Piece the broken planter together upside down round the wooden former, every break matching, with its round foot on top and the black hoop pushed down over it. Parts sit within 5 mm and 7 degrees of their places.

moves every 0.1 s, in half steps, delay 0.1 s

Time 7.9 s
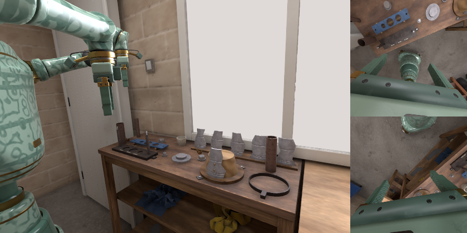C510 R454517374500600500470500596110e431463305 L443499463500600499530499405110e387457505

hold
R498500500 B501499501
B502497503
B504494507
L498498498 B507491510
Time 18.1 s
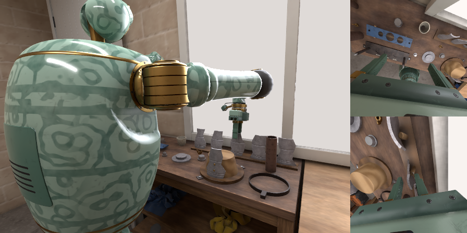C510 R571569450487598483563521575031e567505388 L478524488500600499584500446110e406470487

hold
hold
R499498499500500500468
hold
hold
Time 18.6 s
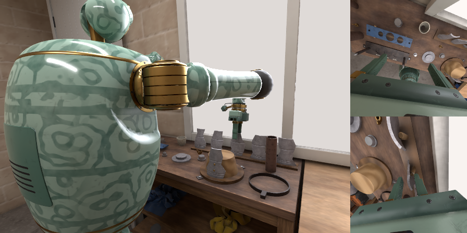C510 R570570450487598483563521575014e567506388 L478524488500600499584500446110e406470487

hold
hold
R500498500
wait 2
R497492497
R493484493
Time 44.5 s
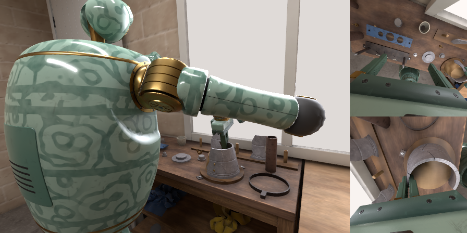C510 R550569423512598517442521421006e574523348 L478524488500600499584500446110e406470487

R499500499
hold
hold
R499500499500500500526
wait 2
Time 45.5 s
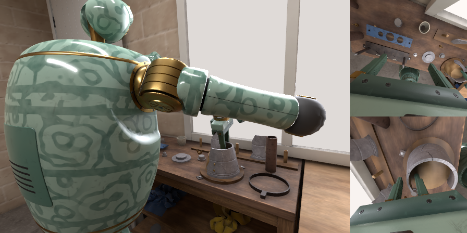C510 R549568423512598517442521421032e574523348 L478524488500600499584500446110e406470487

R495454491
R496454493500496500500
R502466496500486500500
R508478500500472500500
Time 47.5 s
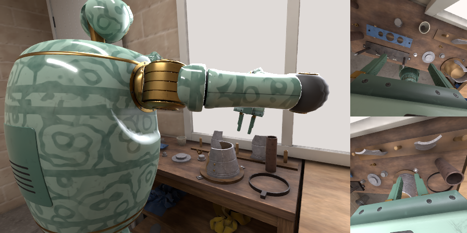C510 R571555429481598510584521449032e576510350 L478524488500600499584500446110e406470487

R528500510501440499500
R528500510500442500500
R528498510500442500500
R528498510500440500500
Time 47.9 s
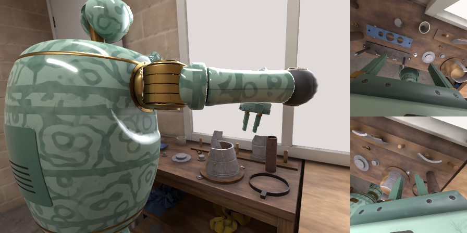C510 R578555431478598500598522496032e576507358 L478524488500600499584500446110e406470487

R528500510500440500500
R528500510500440500500
R528498510500440500500
R528498510500440500500
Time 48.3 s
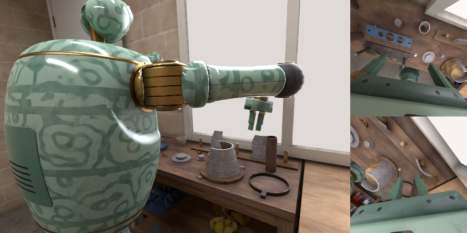C510 R584555433480598492591522534032e575503367 L478524488500600499584500446110e406470487

R529500508500440500500
R525504507500446500500
R520508506500456500500
R515512505501468499500
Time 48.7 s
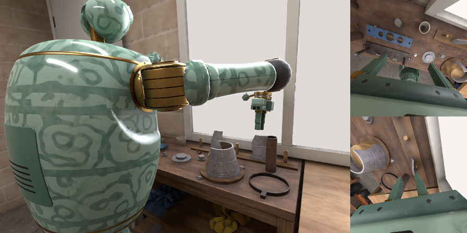C510 R590556435485597483565522572032e572499376 L478524488500600499584500446110e406470487

R510514502501480499500
R503512500500490500500
R500504500
hold
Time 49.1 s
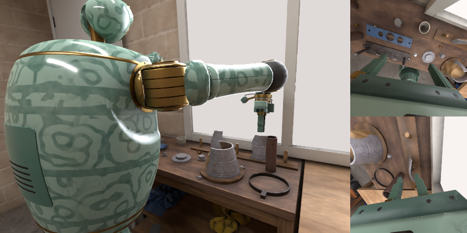C510 R592559436488597481555522580032e571500379 L478524488500600499584500446110e406470487

hold
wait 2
R499504499
R499512499
R499522496
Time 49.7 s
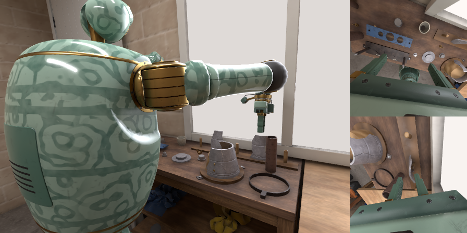C510 R592559436488598481555522580032e571500379 L478524488500600499584500446110e406470487

R497530494501500499500
R496534496
R497532497
R497524497
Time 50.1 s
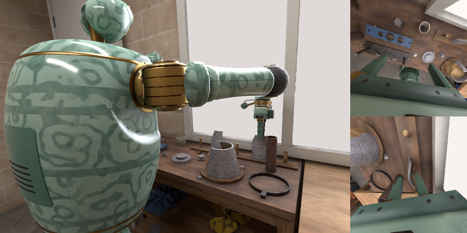C510 R592566435488598482555522580032e572504377 L478524488500600499584500446110e406470487

R497514497
R499506499
hold
hold
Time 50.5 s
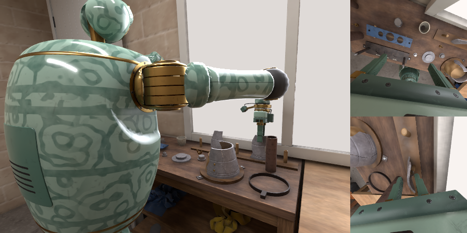C510 R592569435488598482555521580032e572506377 L478524488500600499584500446110e406470487

hold
R499498499500500500468
hold
hold
hold
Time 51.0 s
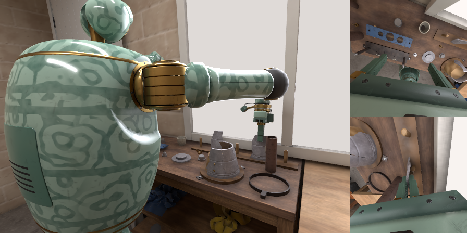C510 R591569435488598482555522580006e572506377 L478524488500600499584500446110e406470487

hold
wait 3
R497494497500502500500
R495484494
R485474492500510500500
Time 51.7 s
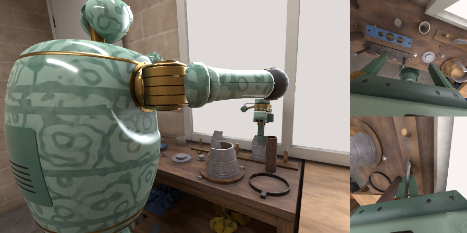C510 R591569435488598482556522580006e572505377 L478524488500600499584500446110e406470487

R471470492500522500500
R458474493500534500500
R448482496500544500500
R443486501500552500500
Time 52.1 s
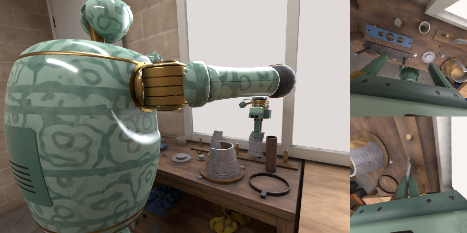C510 R586564433486598484568521571006e574504372 L478524488500600499584500446110e406470487

R443490503501554501500
R444492508501554501500
R446492512500556500500
R448492515500556500500
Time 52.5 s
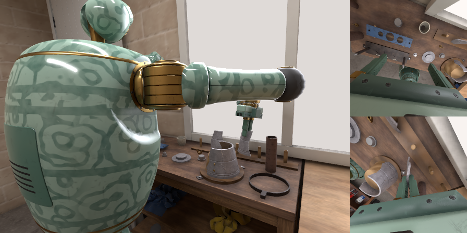C510 R573562434481598492590521539006e575506366 L478524488500600499584500446110e406470487

R451494515500556500500
R453494514500558500500
R454494515501558501500e497526497
R454496515501556501500e496528496
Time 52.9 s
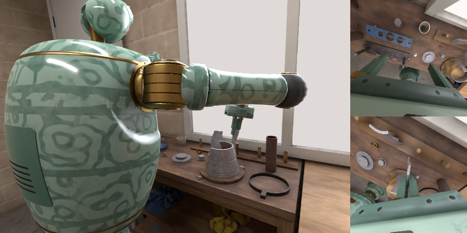C510 R562560437480598500598520497006e575510364 L478524488500600499584500446110e406470487

R453498511499558501500
R453498505500558500500
R453500500500558500500
R452502490500556500500
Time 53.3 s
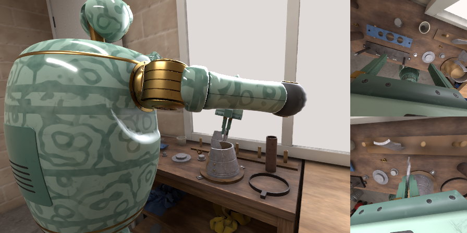C510 R552560440481598509587521456006e574516363 L478524488500600499584500446110e406470487

R453504481500556500500
R453506473500554500500
R455510468499550501500
R462514467499544501500
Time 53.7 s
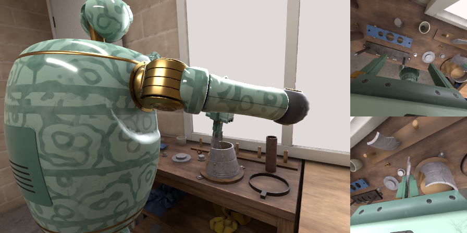C510 R542561436487598516562521424006e574520359 L478524488500600499584500446110e406470487

R474516469500532500500
R483518475500520500500
R491516484499510501500
R499510493
